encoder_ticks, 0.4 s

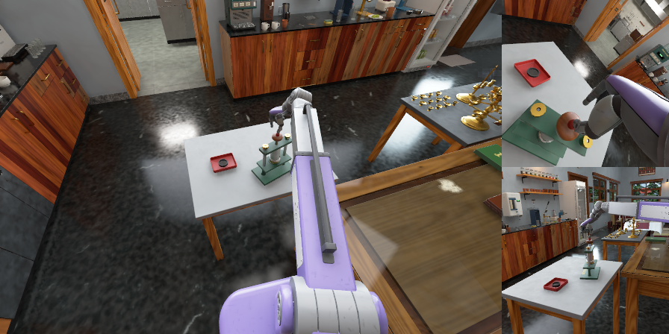R joints 16 95 182 23 -66 -42, 782 -127 295, -1 -1 -100, 93 37 -1, 17, tips 16 22 123, 15 71 123, 6 36 87, -9 31 78, -18 32 70. Torso joints 702. Base. Head -12 49. Camera 33 154 919, 64 -14 -75, -21 -98 0
2229,3126,182,2312,1294,1572,17,16,22,123,15,71,123,6,36,87,-9,31,78,-18,32,70,702,0,0,2048,1909,2605

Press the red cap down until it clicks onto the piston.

2230,3128,181,2317,1296,1569,16,15,23,122,15,71,123,7,36,86,-9,31,78,-18,32,71,703,0,0,2048,1909,2605
